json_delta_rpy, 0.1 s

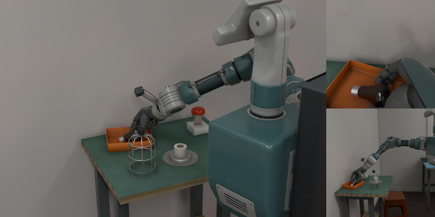R 692 -164 34, 29 41 -87, 82 -58 0, 37, tips 16 20 124, 24 72 125, 7 74 125, -10 42 58, -21 41 53. Camera -570 863 862, 67 -61 -41, -68 -73 -1

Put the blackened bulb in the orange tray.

{"arm": {"grip": 0.42}}
